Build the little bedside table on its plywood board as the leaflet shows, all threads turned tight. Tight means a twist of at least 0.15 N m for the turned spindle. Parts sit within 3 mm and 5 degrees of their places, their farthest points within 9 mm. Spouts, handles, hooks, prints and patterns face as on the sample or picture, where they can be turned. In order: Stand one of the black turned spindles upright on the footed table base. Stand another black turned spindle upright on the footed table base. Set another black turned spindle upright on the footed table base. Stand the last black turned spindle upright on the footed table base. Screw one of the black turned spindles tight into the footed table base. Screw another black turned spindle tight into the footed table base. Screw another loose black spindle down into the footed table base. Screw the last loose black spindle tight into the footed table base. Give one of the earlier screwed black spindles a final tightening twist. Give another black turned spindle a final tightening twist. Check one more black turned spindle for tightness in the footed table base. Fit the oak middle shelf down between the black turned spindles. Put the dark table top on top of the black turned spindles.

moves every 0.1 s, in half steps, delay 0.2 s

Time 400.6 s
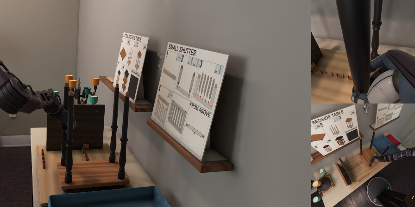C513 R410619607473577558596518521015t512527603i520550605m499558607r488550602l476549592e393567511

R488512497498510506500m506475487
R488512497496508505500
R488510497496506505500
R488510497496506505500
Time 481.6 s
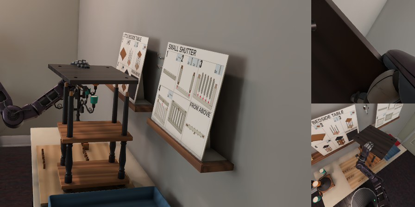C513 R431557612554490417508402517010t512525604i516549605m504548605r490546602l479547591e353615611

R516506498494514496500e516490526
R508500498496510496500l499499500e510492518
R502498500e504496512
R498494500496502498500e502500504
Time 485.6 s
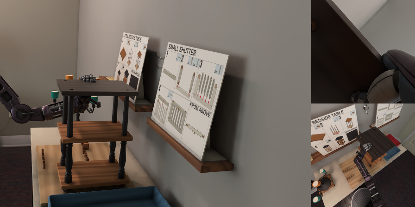C513 R437571611534481408506403522010t512525604i516549605m504548605r489546602l477547591e356615627

R496506500
R496508502
hold
R498496500
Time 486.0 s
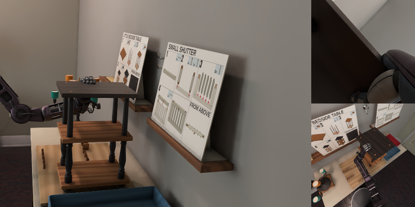C513 R437573611534481408506403522010t512525604i516549605m504548606r489546602l477547591e355615627

hold
hold
hold
hold
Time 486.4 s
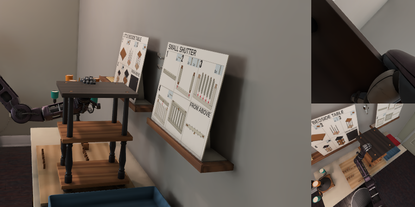C513 R437573611534482408507403522010t512526604i516549605m504548606r489547602l477547591e355615627

hold
R496496502496500498500
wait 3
R496498502500500500500t502538481i501481491m500491496r501493496
Rt500517494i501492497m500496498r501497499l500499500
R496498502498500498500t500499500i501501500m500501500r500501500l500501500
Rt500497500i501503500m501503500r500503500l500503500
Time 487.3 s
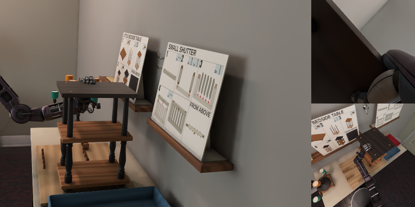C513 R437573611534483408507402521011t512526604i515549605m503548606r489547602l477547591e355615628

Rt500497500r500503500
Rm500502500l500503500
R496500500t500497500i500504500m500506500r500507500l500507500
Rt500499500i501505500m500505500r500506500l500507500
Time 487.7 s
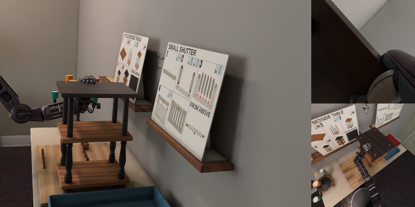C513 R437573611534482408506403522017t512522604i516552605m504551606r489550602l477550591e355615628

Rt500499500i501507500m500505499r500506500l500507500
Rt500499501i502507500m500504500r500505500l500506500
R498498502
Rt501500500i502503500r500502500
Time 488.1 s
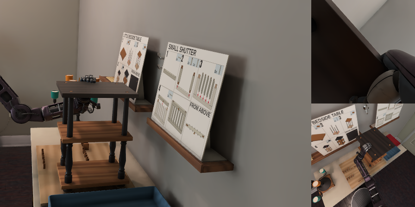C513 R437573611534481408506403522024t512520604i517558605m504556605r489556602l477558591e355615627

Rt501497500i501504500m499503500r500503500l499503500
Ri500502500r500503500
Ri499500500
Rt500499500i499498500l500501500
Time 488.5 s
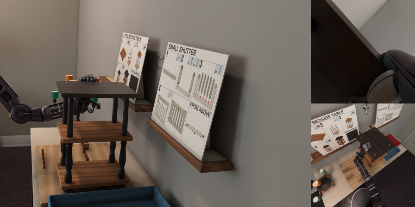C513 R437573611534481408506403522031t513519605i519564605m503560606r489560602l477562591e355615627

R496500504t500498500i499500500m500503500r500502500l500503500
R494500512i500501500
R490498522500496500500t500497500i500503500m500503500r500503500l500503500
R484498534500494500500t500496500i500503500m500503500r500504500l500503500
R479498540500492500500
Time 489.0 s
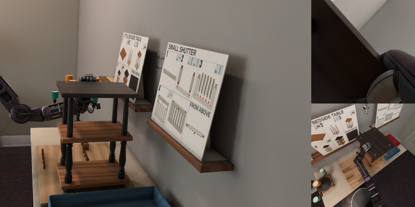C513 R437573612534481408506403522035t513516605i517563605m503563606r489563602l477565591e355615628

R479498546500490498500t500495500i500504500m500505500r500505500l500505500
R479498548500490498500t500497500i500502500m500503500r500502500l500503500
R479498546498490500500t500494500i500506500m500506500r500505500l500506500
R479498546498490500500t500497500i500503500m500503500r500503500l500502500
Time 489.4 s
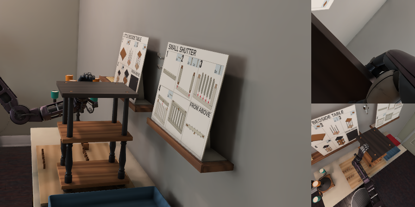C513 R434573619539482410505403522042t513512605i517567605m503567606r489567602l477569591e352617631

R479498546500490500500t500494500i500506500m500506500r500506500l500505500
R479498548500492500500t500497500i500503500m500503500r500504500
R479498548500492500500t500493500i500506500m500506500r500507500l500505499e488506512
R479498546500490500500t500496500i500504500r500504500
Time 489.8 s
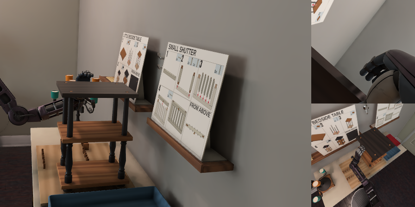C513 R431573628545481413503403523052t512507605i518572605m503572606r489572602l477574591e349619634

R479500542500490500500t500494500i500506500m501506500r500506500l500504498
R481500540500492500500
R486498528
R494498514500498498500
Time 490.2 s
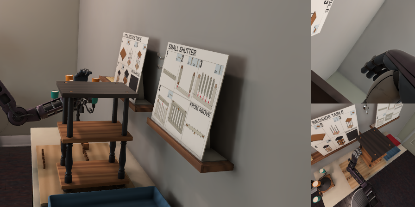C513 R427573637550482415502403523065t512501605i518578605m503578606r489579602l477579590e346621637

hold
hold
hold
hold
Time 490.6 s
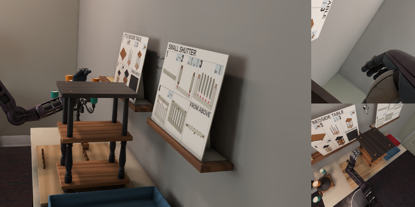C513 R426573640552481417501403523070t512498605i518580605m504580606r489581602l477579590e345621638

hold
R498500504
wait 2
R498498502
hold
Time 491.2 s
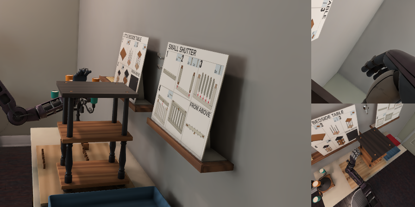C513 R426573640552481417501403523070t512498605i518580605m504581606r489581602l477579590e345621638

hold
hold
hold
hold
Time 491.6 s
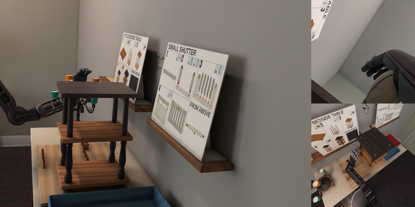C513 R426573640552481417501403523070t512498605i518580605m504581606r489581602l477579590e345621638

hold
hold
hold
hold
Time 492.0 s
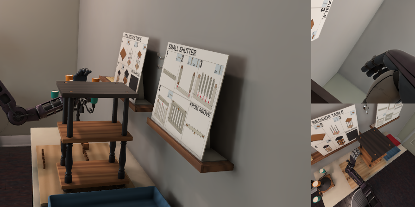C513 R426573640552481417501403523070t512498605i518580605m504581606r489581602l477579590e345621638

done
